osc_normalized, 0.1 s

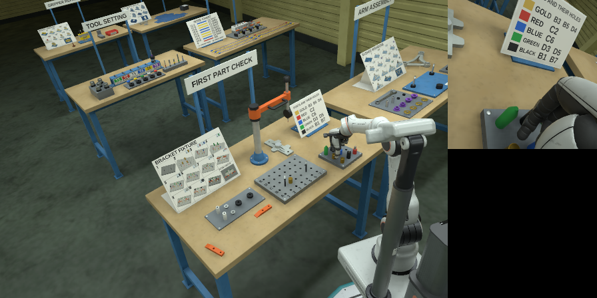R 683 -82 61, 0 1 -100, 97 -25 0, 22, tips 21 36 177, 22 97 178, 9 61 105, -14 57 93, -30 56 84. Base. Camera -630 732 1211, 81 -13 -57, -25 -96 -14

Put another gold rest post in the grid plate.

[0.001, 0.000, -0.021, 0.000, 0.000, 0.000, 0.68, 0.000, 0.000, 0.000, 0.000, 0.000, 0.000, 0.000, 0.000, 0.000, 0.000, 0.000, 0.000, 0.000, 0.000, 0.000, 0.000, 0.000, 0.000]
